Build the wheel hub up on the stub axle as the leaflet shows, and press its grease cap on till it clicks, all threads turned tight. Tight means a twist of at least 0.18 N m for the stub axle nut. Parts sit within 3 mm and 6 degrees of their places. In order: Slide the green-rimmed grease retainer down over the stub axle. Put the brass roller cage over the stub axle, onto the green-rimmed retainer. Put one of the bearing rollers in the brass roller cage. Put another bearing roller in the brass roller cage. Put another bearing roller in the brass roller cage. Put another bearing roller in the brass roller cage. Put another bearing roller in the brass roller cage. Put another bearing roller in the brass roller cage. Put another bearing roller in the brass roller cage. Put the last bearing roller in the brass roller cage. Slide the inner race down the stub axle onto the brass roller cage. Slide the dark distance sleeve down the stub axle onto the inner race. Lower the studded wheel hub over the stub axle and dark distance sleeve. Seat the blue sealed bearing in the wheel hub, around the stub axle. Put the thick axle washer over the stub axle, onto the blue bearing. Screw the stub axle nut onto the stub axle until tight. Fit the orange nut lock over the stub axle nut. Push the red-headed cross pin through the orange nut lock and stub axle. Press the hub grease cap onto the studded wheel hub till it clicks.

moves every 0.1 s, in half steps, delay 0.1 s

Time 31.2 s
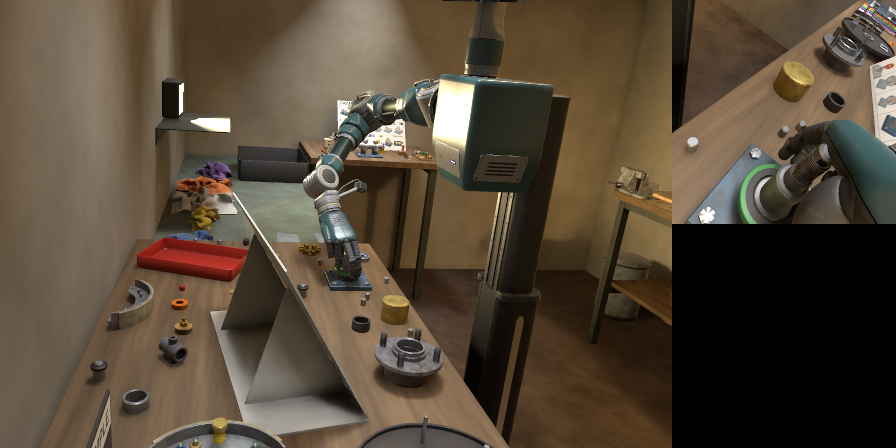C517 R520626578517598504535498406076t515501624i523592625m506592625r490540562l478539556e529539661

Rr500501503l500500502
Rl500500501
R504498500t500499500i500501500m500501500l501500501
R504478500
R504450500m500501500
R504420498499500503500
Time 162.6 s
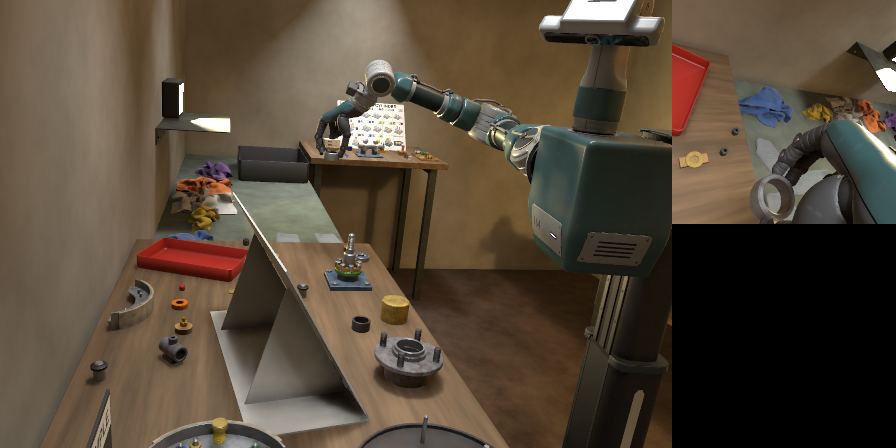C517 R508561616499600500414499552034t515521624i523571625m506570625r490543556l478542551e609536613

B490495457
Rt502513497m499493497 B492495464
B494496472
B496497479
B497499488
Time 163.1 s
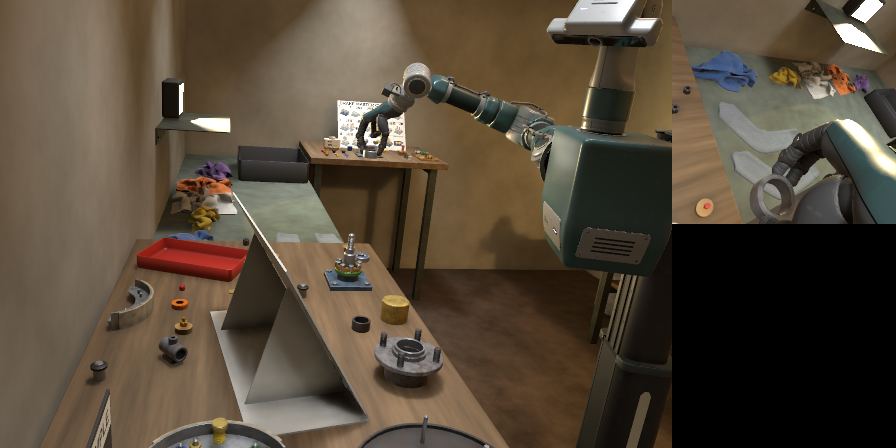C517 R533561635499600500423499564034t515521624i523571625m506570624r490543556l478542551e633536617

hold
hold
hold
hold
hold
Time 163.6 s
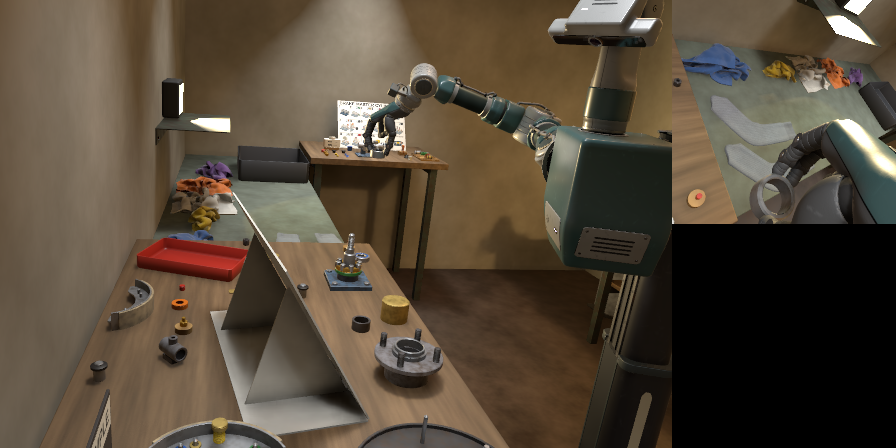C517 R537561637499600501424499565034t516521624i523571625m506570624r490543556l478542551e636536617

Rt500514498
hold
hold
hold
R495510474500498500500
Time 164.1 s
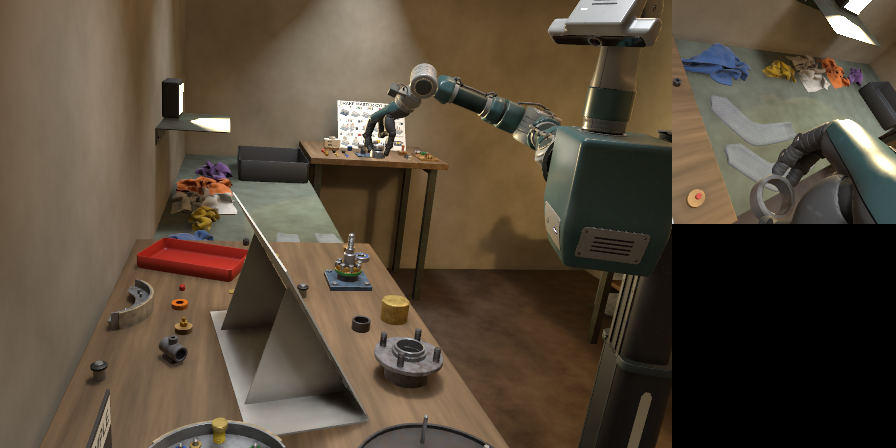C517 R537561637499600501424499565034t515521625i523571625m506570624r490543556l478542551e636535617

R490524448500496500500
R483538424500494500500
R479544411500492500500
R474552400500490500500
R472556394500490500500
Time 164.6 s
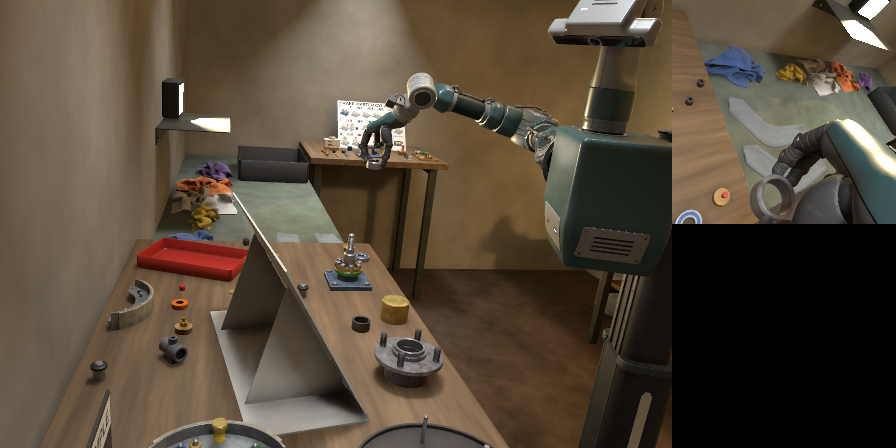C517 R534568624499600501422499562034t515521625i523571625m506570624r490543556l478542551e635538617

R473558392500490500500
R475556391500490500500t499514497
R475554395500490500500
R477552401498492501500
R480546412498492501500
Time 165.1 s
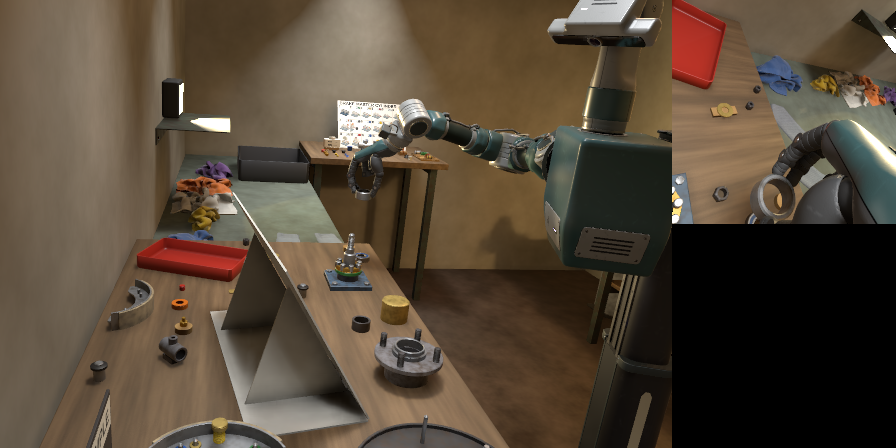C517 R526583597499600501417499555034t514521625i523571625m506570624r490543556l478542551e621555616

R483540424500494500500
R486536445500494500500
R492534462
R498522481t502514497
hold
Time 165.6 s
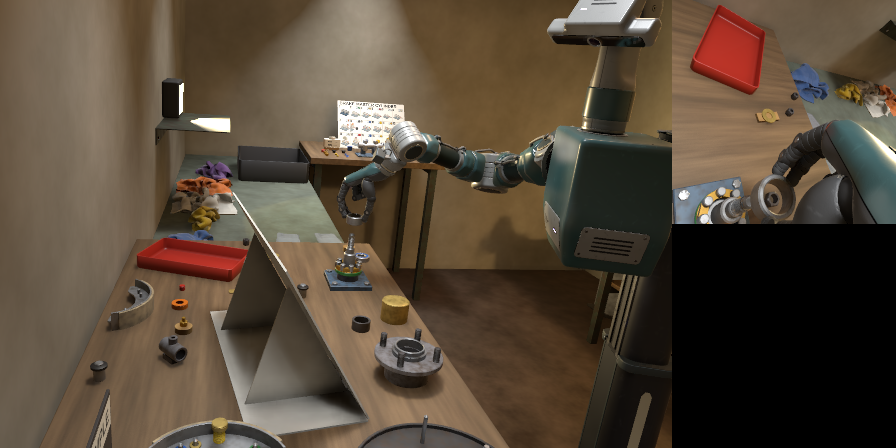C517 R522594580499600500414499551034t514521625i523571625m506570624r490543556l478542551e611567612

hold
hold
R498510496497500499500
R496522495493500499500
R496534495493500499500
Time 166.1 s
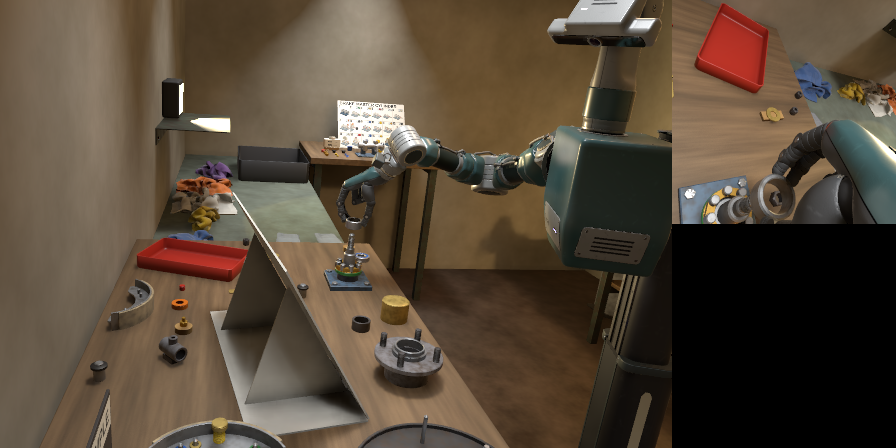C517 R522596579499600499414500551034t515521625i523571625m506570624r490543556l478542551e611568612

R499538498
R501538497
R503534497
R503530497
R502526499e507498501
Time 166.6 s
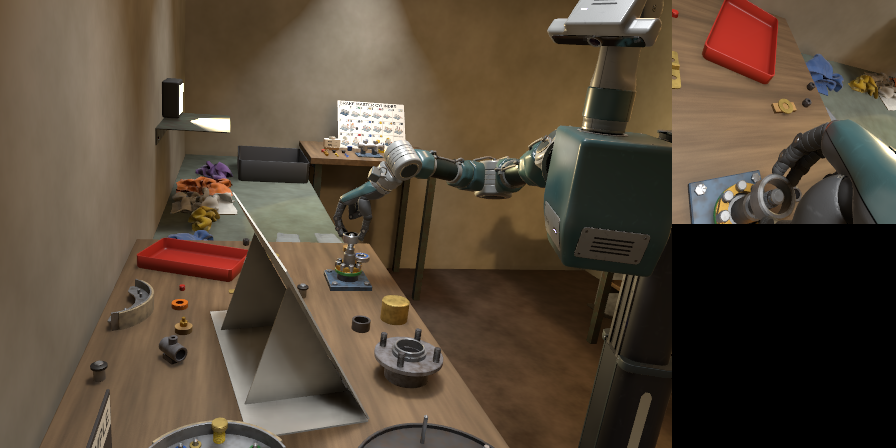C517 R521606579500600496414502551034t515521625i523571625m506570624r490543556l478542551e613571611

R501520497
R501514497
hold
hold
hold
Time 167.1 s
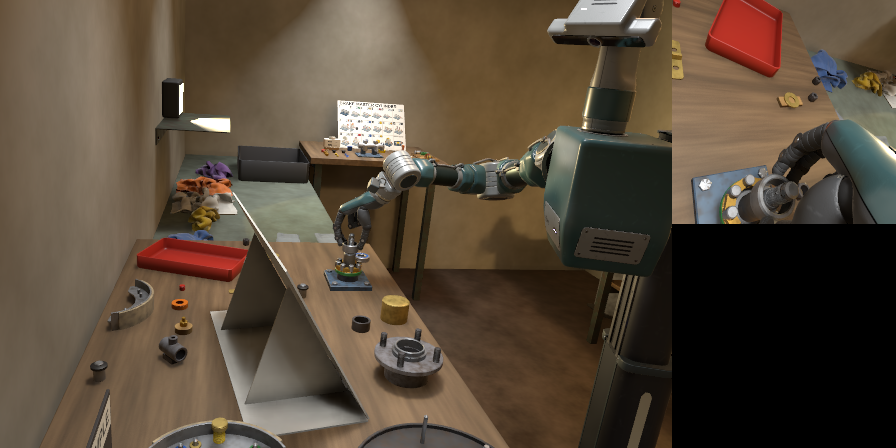C517 R521611579500600496414502551034t515521625i523571625m506570624r490543556l478542551e614571611

R501508497
R503520497
R503526497
R502526499
R501524497
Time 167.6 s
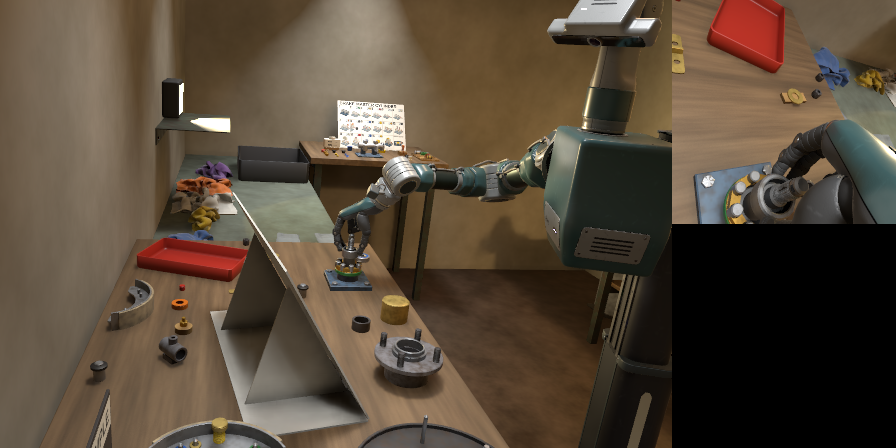C517 R521615579500600496414502551034t515521625i523571625m506570624r490543556l478542551e615572611

R503520497
R503516497
R501512497t501510498i500495499m501495499
R501506497t500503500i500498500m500498500
Rt500499500i500501500m500501500
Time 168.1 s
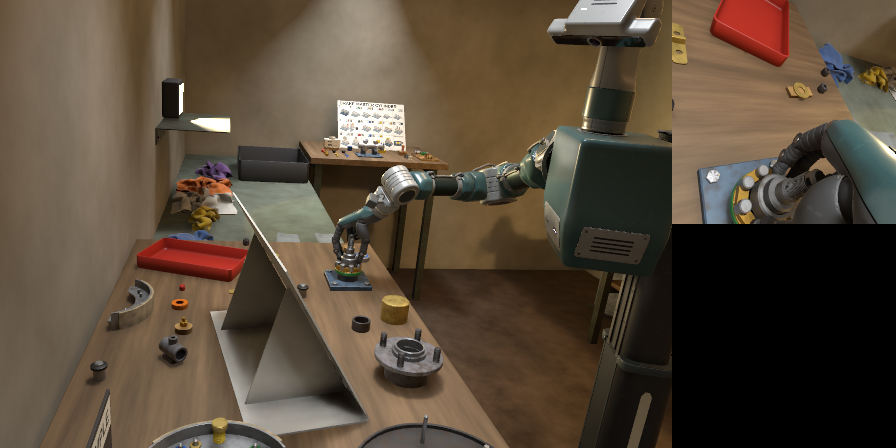C517 R521620579500600496414502551035t514521625i524571625m506570625r490543556l478542551e615574610

Rt500499500i500502500
Rt500499500i500502500m500502500
Rt500498500i500502500m500502500
Rt501495500i500505500m500505500r500499501l500499501
Ri500504500m500504500r500499502
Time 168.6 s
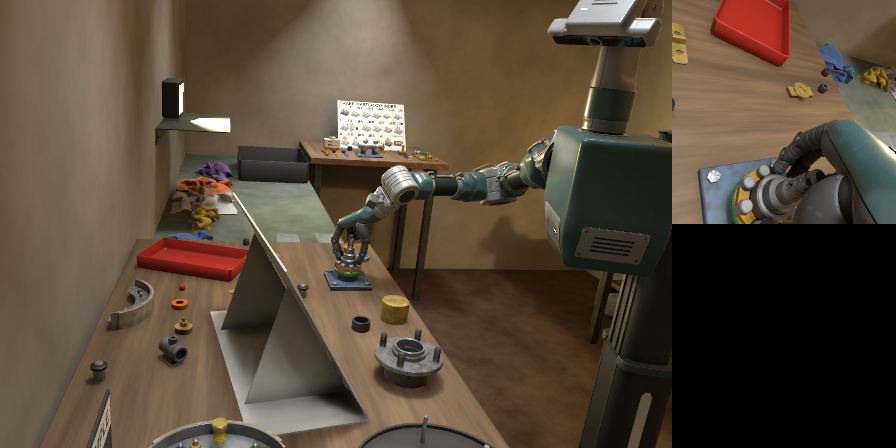C517 R521620579500600496414502551040t514519625i524574625m506573625r490543556l478542551e615574610

Ri500502500r500498506l500499504
Rt500500499m501503501r500499504l501499503
R501500497t500501500r500498504l501499506
Rt500501500m501503501r500498503
Rm500504501r500499503l501500504
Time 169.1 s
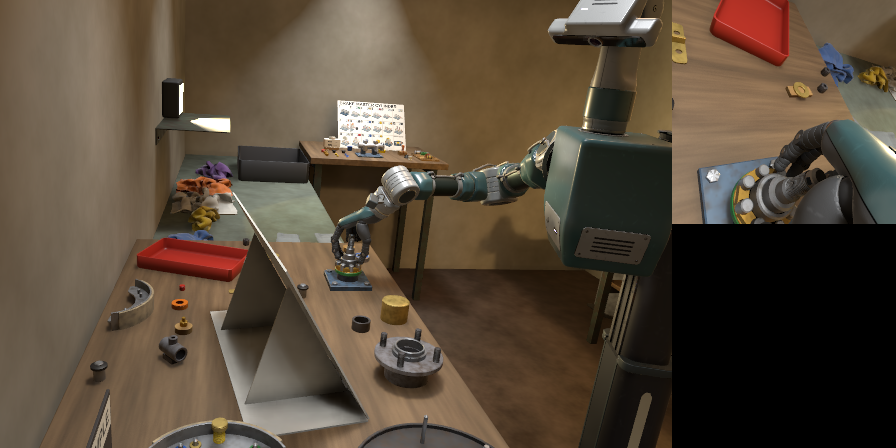C517 R522620579500600496414502551046t515516624i524577625m506576625r490540562l478539557e615574610

hold
Rr500501502
R501498497
R501490497504500500500m501505502
R501484497507500501500t500503500i500497500m501500501
R500486496507500501500t500505500i500495500m500495500
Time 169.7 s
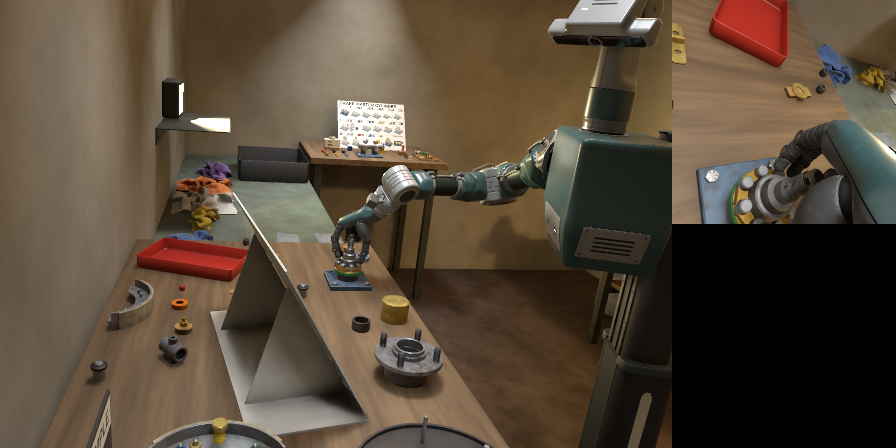C517 R521619579500600498414501551047t515516624i524577625m507580626r490540566l479540559e615574610

Rt500505500i500495500m500493499
Rt500505500i500495500m500494499
Rt500504500i500496500m500495500
Ri500498500m500498500
Rt500507498i500496499m499496499r500500499l500500499
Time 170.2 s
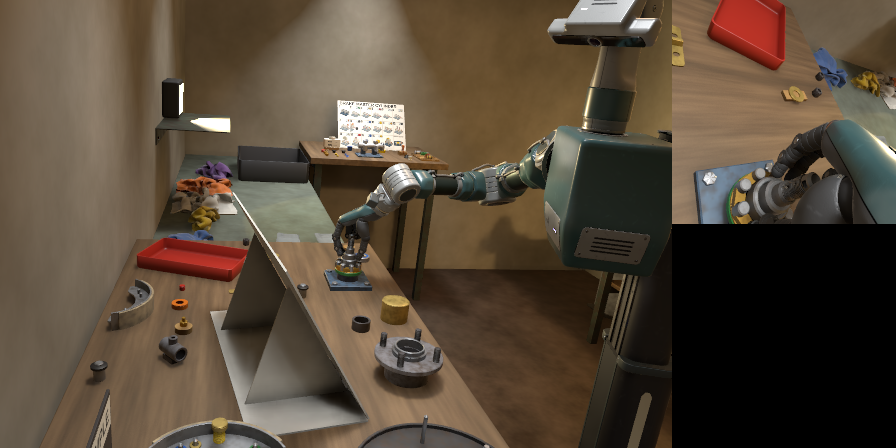C517 R521618579499600500414499551032t515523625i524569625m507570625r490540566l479540559e614574610

Rt500501500i500499500m500499500r500500501l500499500
Rr500500501
R501504497
R501510497
R501512497
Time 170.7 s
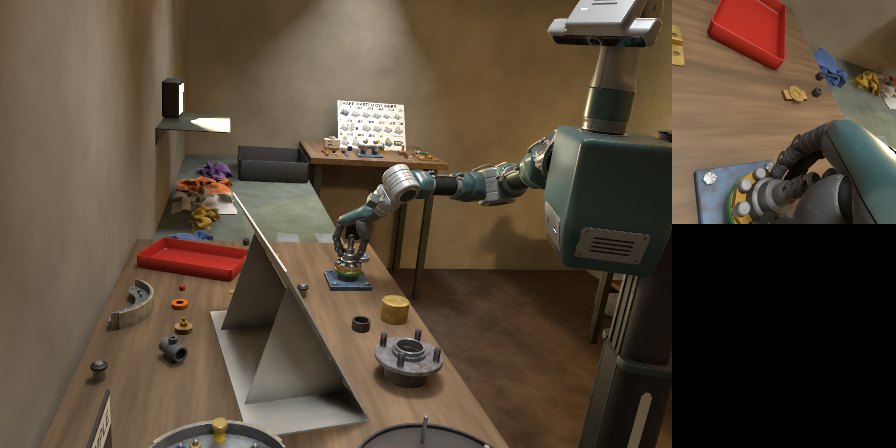C517 R521618579499600500414499551029t515524624i524568625m507569625r490540566l479539559e614574610

R501508497
hold
hold
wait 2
R503474497t500498500i500502500m500502500
R503444497t500492500i500508500m500508500
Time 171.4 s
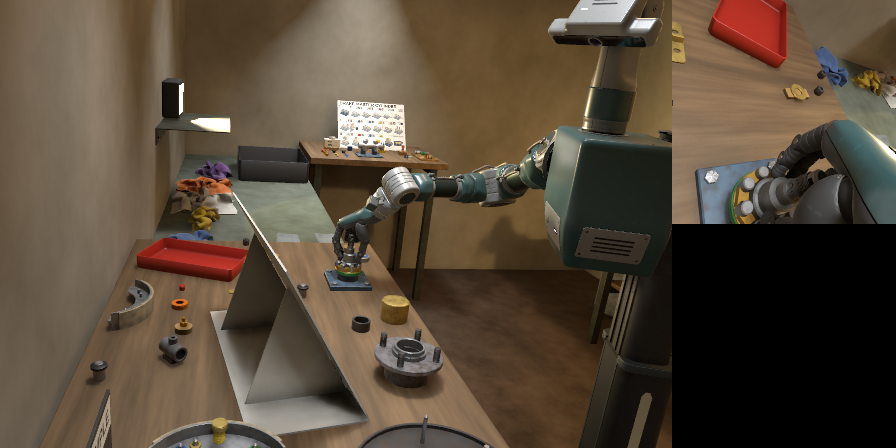C517 R521620579499600500414499551029t515525624i524568625m507569625r490540566l479539559e614575610

R502410495t500487500i500512500m500512500
R503402483500496500500t500490500i500510500
R508432446500490500500t500495500
R512478405500484500500e459520483
R515518382502480499500
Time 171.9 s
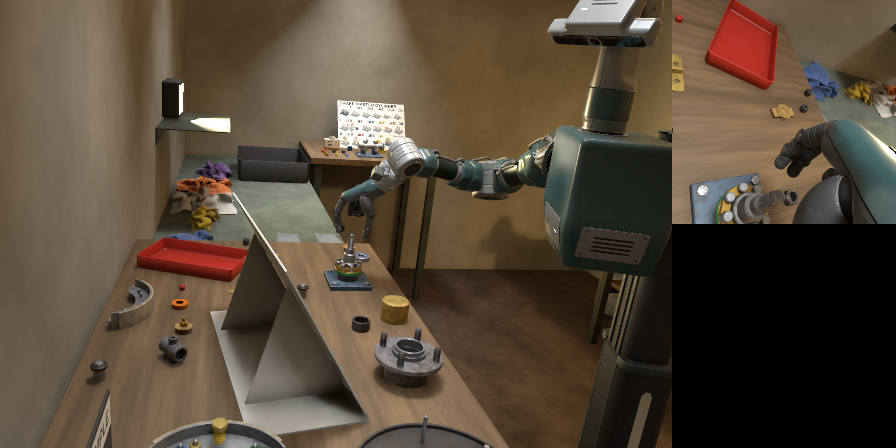C517 R522601574499600500412499548053t515513625i524581625m507581625r490540566l479539559e610571610

R515536377502478499500
R515544377500478500500
R515544377498478501500
R514544380500480500500
R513542387500480500500e458548446
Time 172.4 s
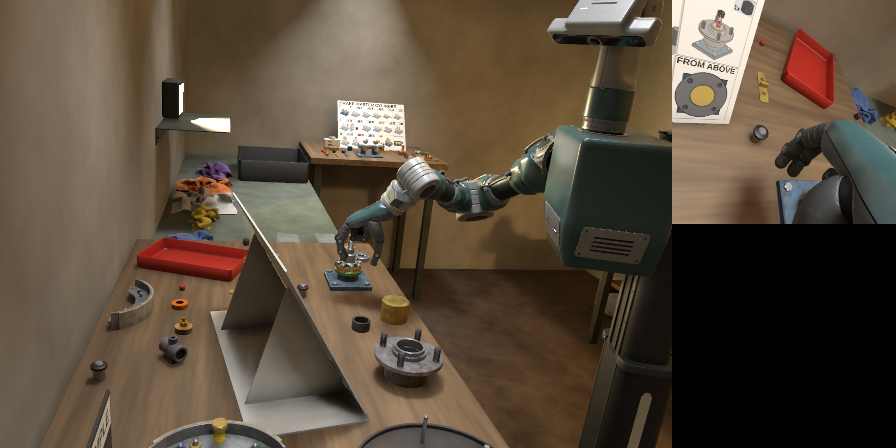C517 R525610544499600500405499531054t515512625i524581625m507581625r490540566l479539559e598585600

R511538398500482500500e464538450
R510532416500484500500e474532457
R509532437500490500500e485526467
R507532457500494500500
R505520478498496501500
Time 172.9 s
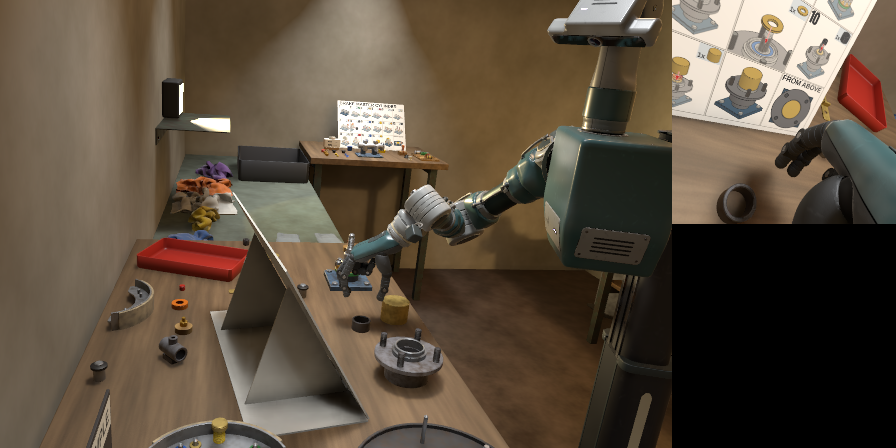C517 R528619520499600501401499517054t515512625i524581625m507581625r490540566l479539559e589595587

R502508490
hold
hold
R499512498
R497526499
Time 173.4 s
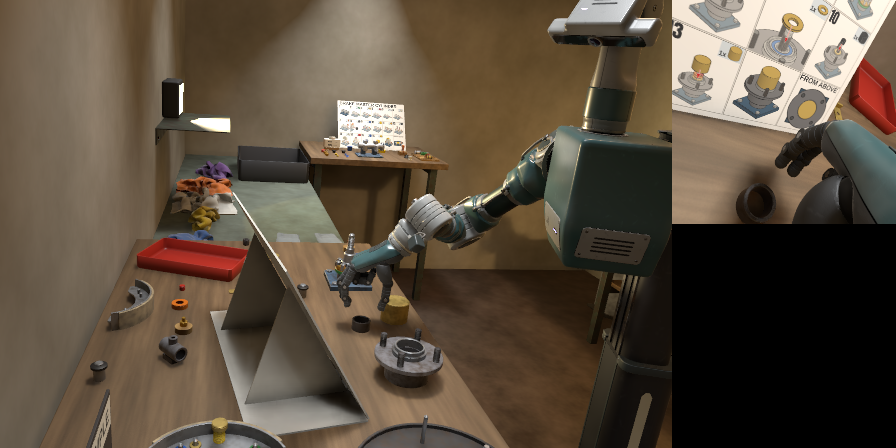C517 R528622517499600500401499515054t515512625i524581625m507581625r490540566l479539559e589597586

R498532501
R500530500
R500528500
R501524497
R501518497
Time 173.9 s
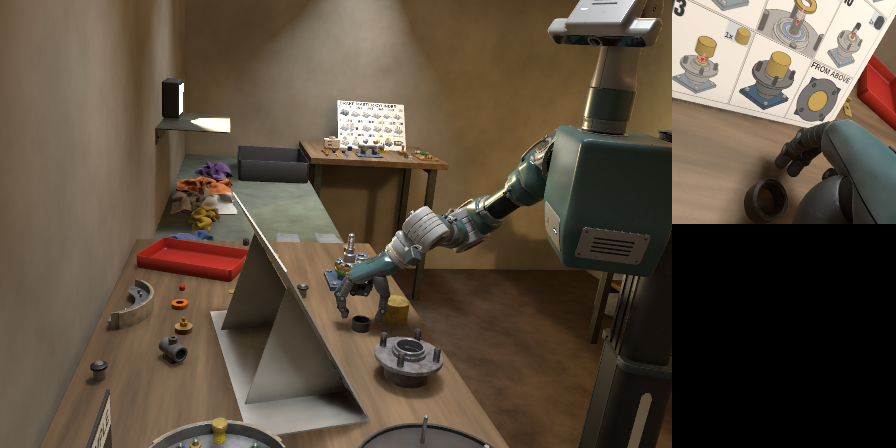C517 R527629518499600500401499515054t515512625i524581625m507581625r490540566l479539559e592598586

R501514497
hold
hold
hold
Rt500507500i500494500m500494500
Rt500513500i500489500m500489500
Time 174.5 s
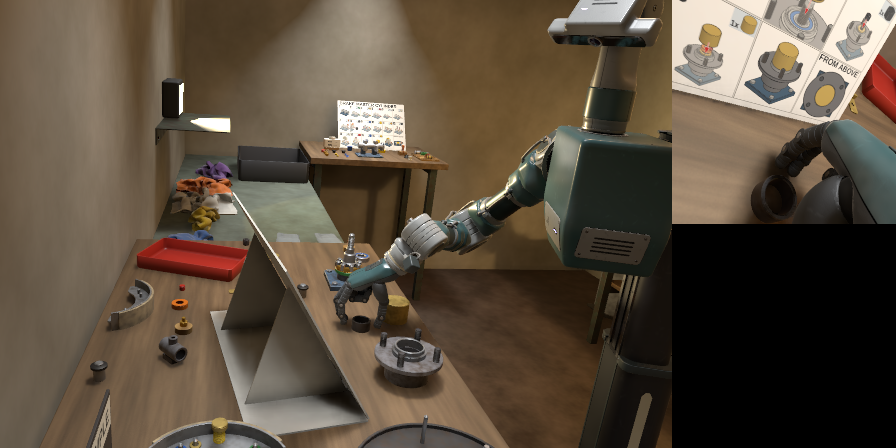C517 R527632518499600500401499515054t515512625i524581625m507581625r490540566l479539559e593599586

R502500499t500513500i500488500m500488500
Rt500504499i500498499m500498499r500500499
Rt501507498i499497499m500497499r500501498l500501498
Rt501513497i499495499m499495498r500500497l501500497
Rt501513497i499493499m499494498r500500497l501501497
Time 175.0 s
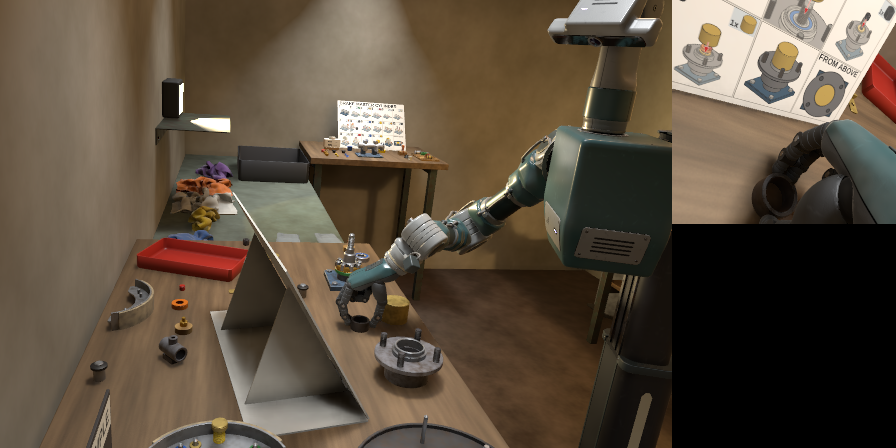C517 R527632518499600500401499515035t515522624i524572625m507572625r490540565l479539559e593599586

Rt501513497i499492498m500493498r500500497l501501497
Rr500500497
Ri500492499r500500497l500500498
Rt500513497i500493499r500500497l500500498
R501488497
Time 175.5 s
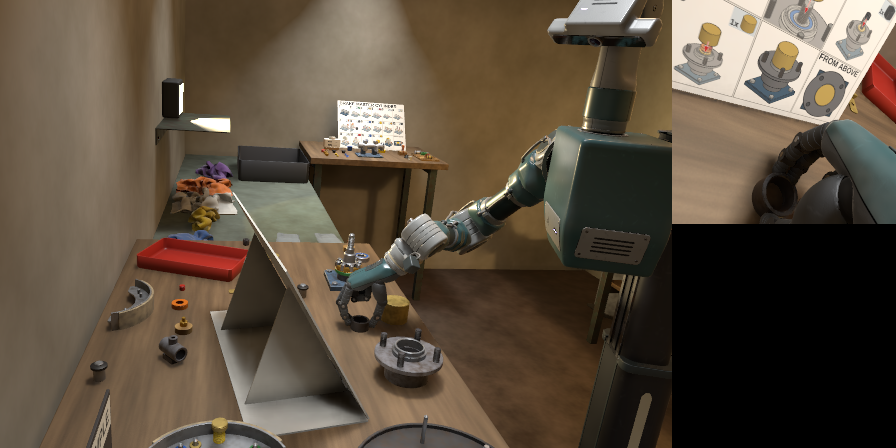C517 R527633518499600500401499515033t515523624i524571625m507571625r490540560l479540554e593599586

R501472497r500501497l500501498
R500448500
R497428508e474476510
R490418531t501513497r500501499l500501499e478462525
R476422563502500499500e494448545
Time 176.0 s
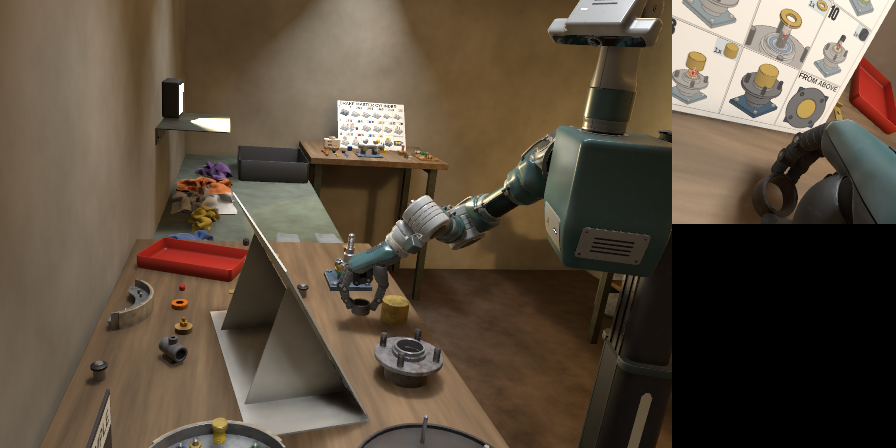C517 R527621519498600500401499515033t515524624i524571625m507571625r490541557l478541552e590597586

R469432591
R469442606t502513497r499502499
R477450614
R484454619
R494454617
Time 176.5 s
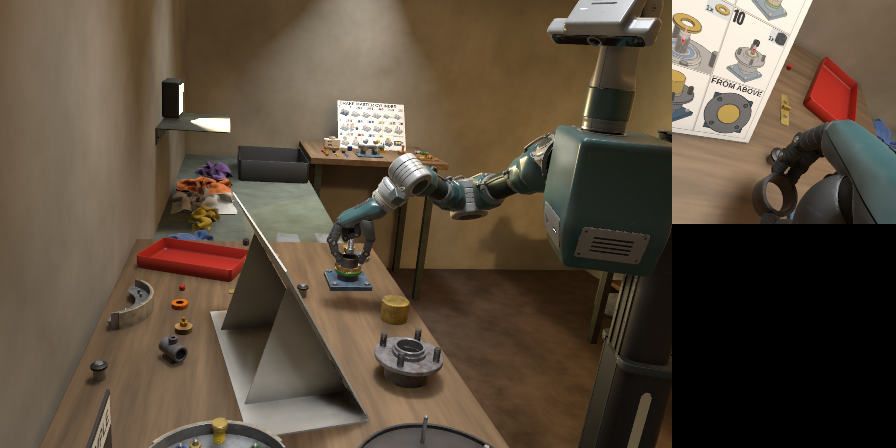C517 R519606545499600500401499515033t515524624i524571625m507571625r490543556l478542551e595582600

R501456614
R509460603
R513466593
R513478573
R511494554
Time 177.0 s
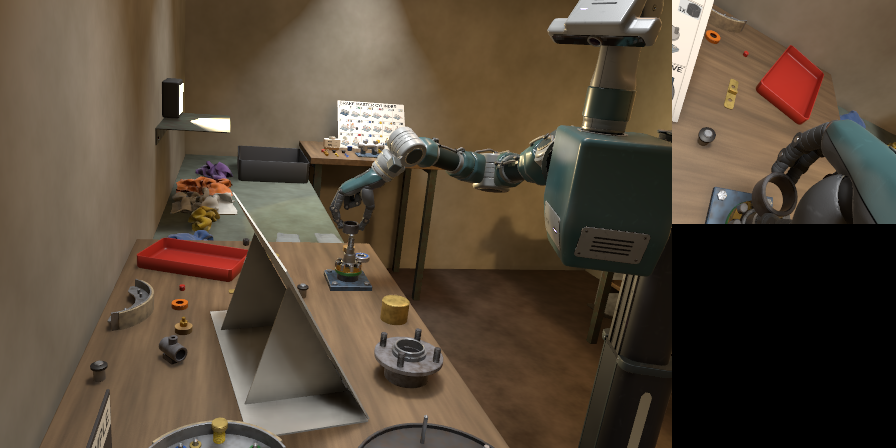C517 R520596573499600500401499516033t515524624i524571625m507571625r490543556l478542551e612566613

R508504532
hold
R500500500
hold
hold
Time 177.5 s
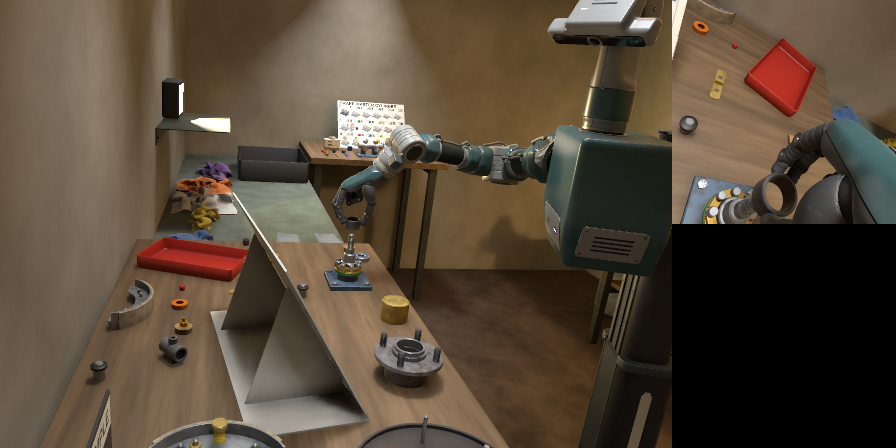C517 R521596579499600500401499516033t515524624i524571625m507571625r490543556l478542551e618561615

hold
R504510498498500501500
R505524498496500500500
R505536498496500500500
R503540497
R501538497e507498501
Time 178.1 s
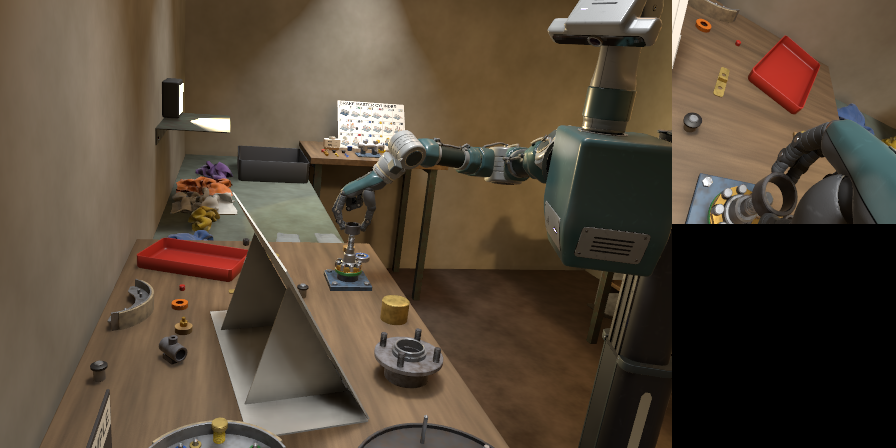C517 R522601579499600498401499516033t515524624i524571625m507571625r490543556l478542551e620561615

R501534497e507500501
R502528499
R501526497
R501520497
R501516497
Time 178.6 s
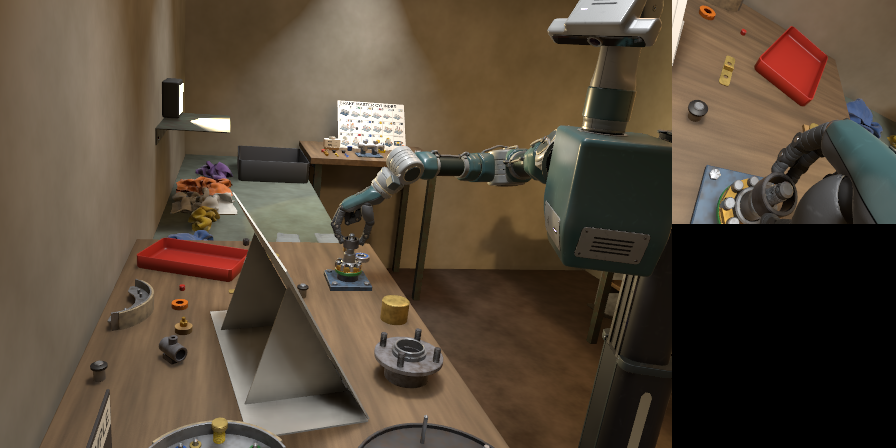C517 R522610579499600498401499516033t515524624i524571625m507571625r490543556l478542551e620563615

hold
hold
hold
R503506497
R503512497498500501500
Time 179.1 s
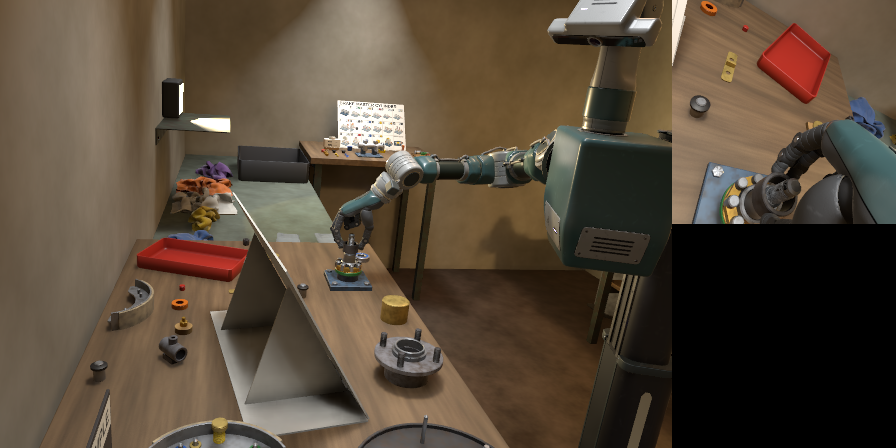C517 R522612579499600498401499515033t515524624i524571625m507571625r490543556l478542551e621563614

R501518497
R500516500
R501516497
R503512497
R503510497
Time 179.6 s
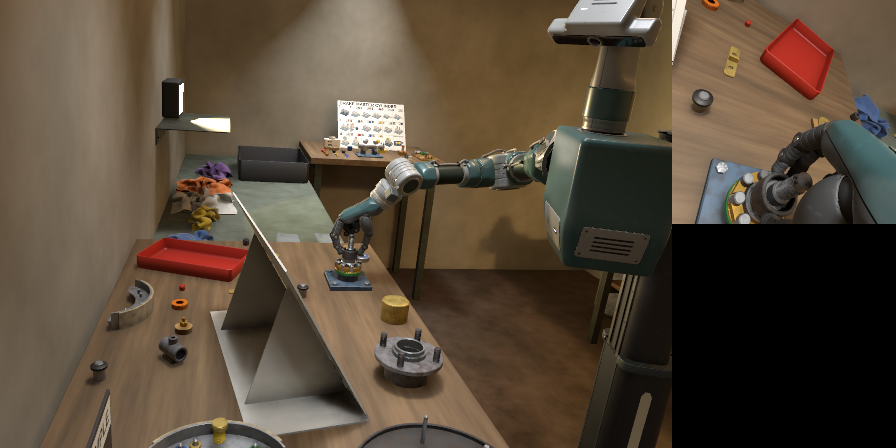C517 R522616579499600497401499515033t515524624i524571625m507571625r490543556l478542551e621565614

R501508497t500510498i499494499m500496499
R501504497t500503500i500498500m500498500
Rt500499500i500501500m500501500
Rt500499500i500501500m500501500
Rt500499500i500502500m500502500
Rt500498500i500503500m500502500
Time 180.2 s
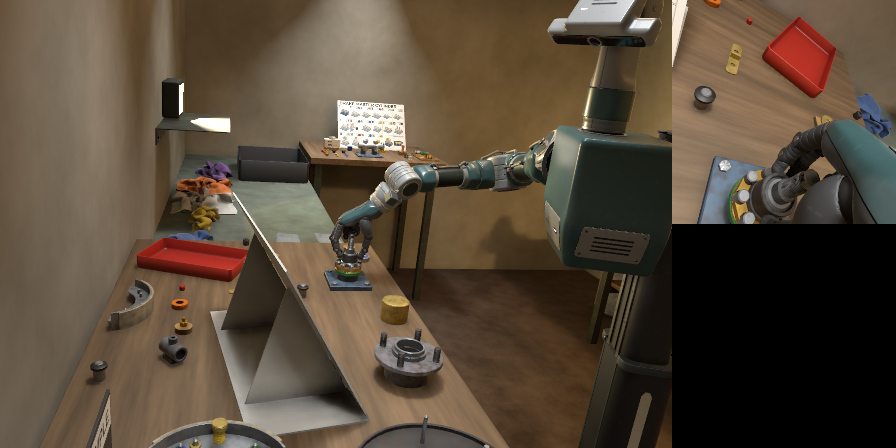C517 R522618579499600497401499515037t515521624i524573625m507573625r490543556l478542551e621565614

Rt500497500i500503500m500503500
Rr500499501l500499501
Rt500498500r500499502l500500503
Rr500498506l501498505
Rt500499500i499500500r500499504l500499503
Rr500499506l501498505
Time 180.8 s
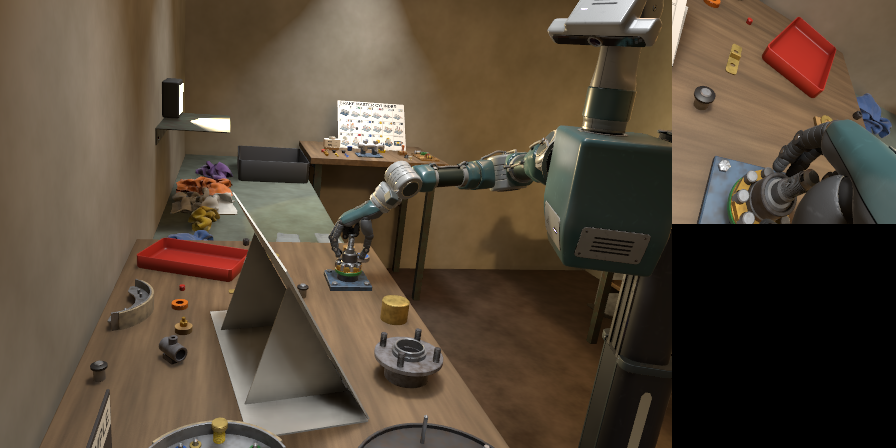C517 R522618579499600497401499515043t515518624i524576626m507576625r490541560l478540555e621565614

Rr500499505
Rr500499503
Rr500500502l500500501
R501496497
R503480497
R503460497
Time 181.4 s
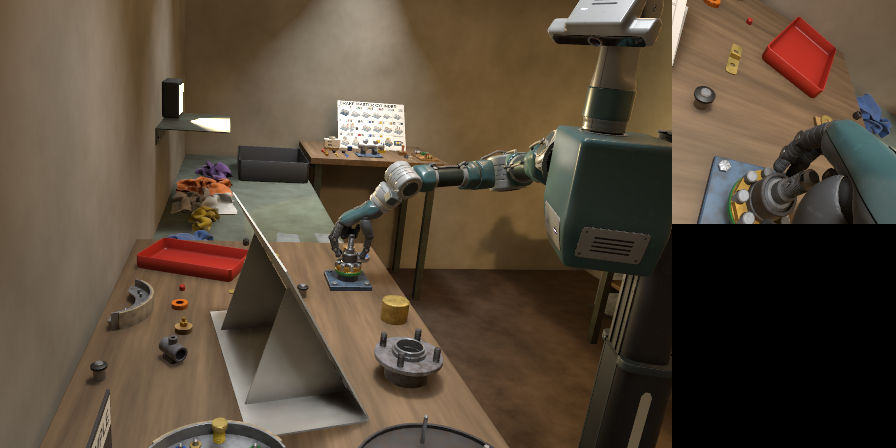C517 R522618579499600497401499515043t515518624i523576625m507576625r490540566l478539559e621565614

R501440497
R501430497
R502428499
R503436497
R503460497
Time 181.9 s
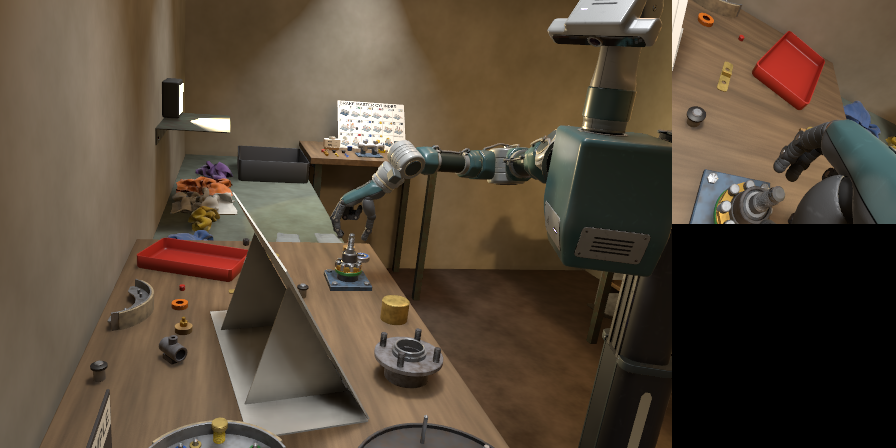C517 R522604579499600497401499516043t515518624i523576625m507576625r490540566l478539559e620561615

hold
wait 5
R501500497
hold
hold
hold
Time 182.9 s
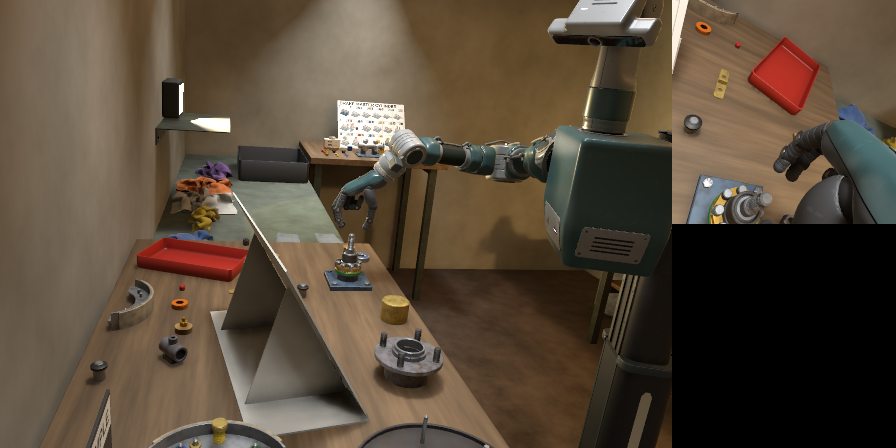C517 R522599579499600497401499516043t515518624i523576625m507576625r490540566l478539559e620560615

Rt500499500i500502500m500501500
Rt500492502i500509502m499505501r500499505l501500501
Rt500482501i499518501m499515501r499501525l501498515
Rt500476499i498524499m498523501r497527550l499510538
Rt501479497m498523499r498561547l494542546
Ri498510497m498515498r499559526l492564525
Rm499507499r500533504l495549504
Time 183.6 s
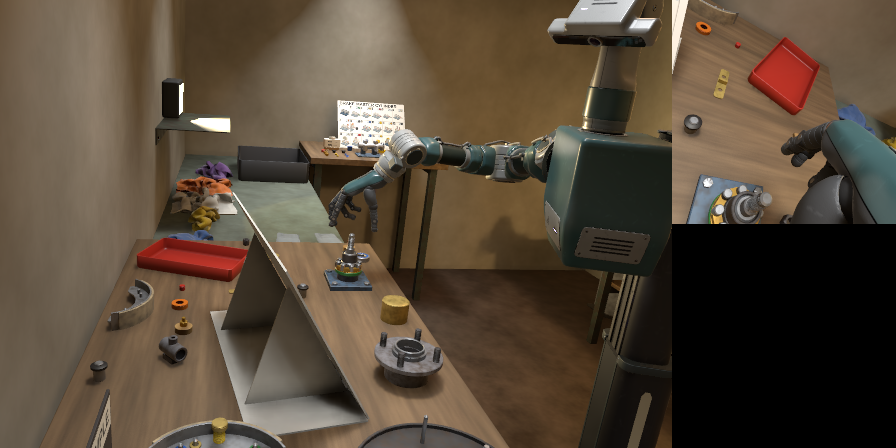C517 R522599579499600497401499516092t515493624i522602625m505599627r488567618l477551601e620560615

Rr500515498l499523494
Rl500508496
Rl500505497
hold
hold
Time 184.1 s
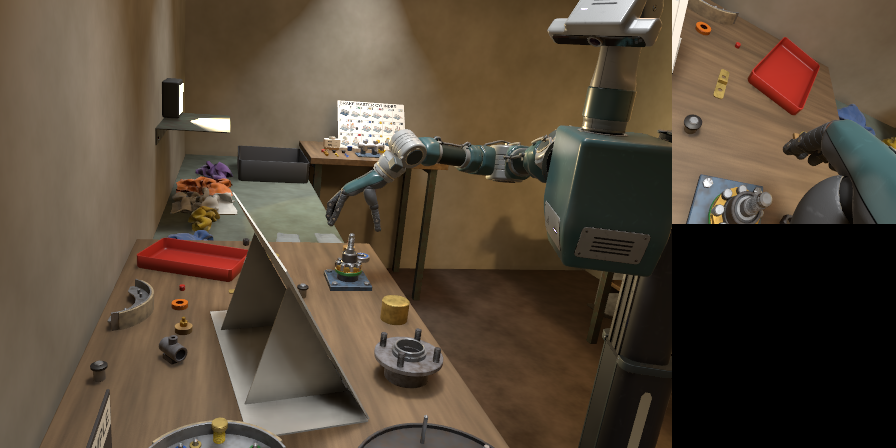C517 R522599579499600497401499516096t515488623i520601626m504606625r487607622l472603603e620560615

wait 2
R499496494t500502501i501502500m500499500l500499500
R499478483501496497500t499511502i501497500m500494500r500494500l500494503
R495460465501490493500t500516501i500490500m500488500r500488500l500491504
R486456436500482485500i500488500m500489500r500488500l500490504
R479462411499474478500t500509500i500490500m500488500r500488500
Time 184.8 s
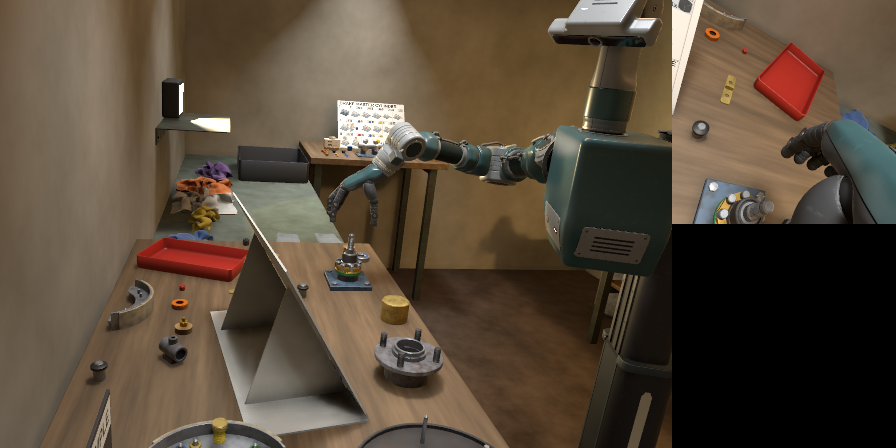C517 R521594575502600497401502511079t515501625i521594626m504597625r487597622l473592608e616561615

R477466390501470473500i500496500m500490500r500495500
R480466382503468472500t500504500i500496500m500495500r500495500
R488472376504472474500i500501500m500501500r500496500
R498478374504476479500t500507500i500498500m500501500e389494438
R511490374503484483500t499500500i500500499m500499500e411476448
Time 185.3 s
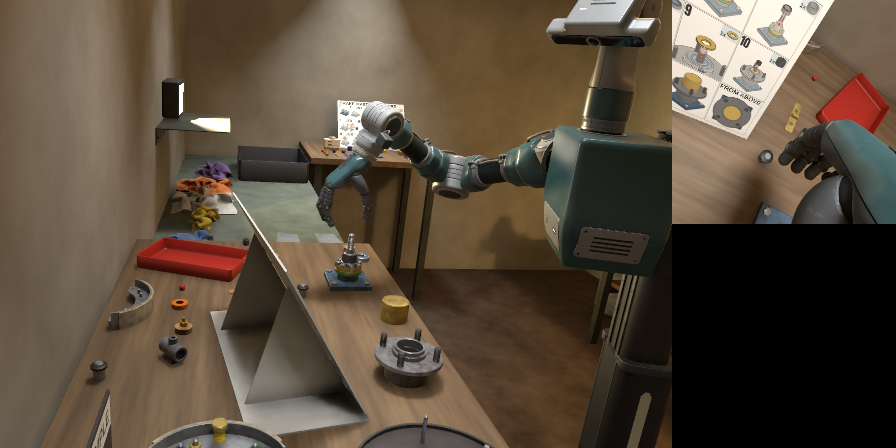C517 R517586546525597502404525486064t515509625i521587626m504588626r488587622l473587610e584569602

R523500376503492488500t500505500i500496500m500496500e429466460
R535512379501500493500t500497500i500499500m500497500l499500500e442462463
R539522382500504496500m500499500e445478457
R540530385502504495500l500499500e444480449
R538538384501502493500e444496435
